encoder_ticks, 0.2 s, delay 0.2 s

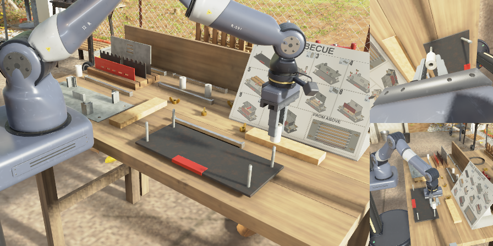R joints 55 60 50 0 70 35, 408 -499 130, 1 0 -100, -100 1 -1, 25. Torso joints 533. Base. Camera -414 -871 582, 70 56 -45, 63 -77 2
2676,2731,2614,2050,2843,2451,25,533,0,0,2048

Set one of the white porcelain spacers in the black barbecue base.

2675,2746,2626,2046,2810,2453,0,533,0,0,2048
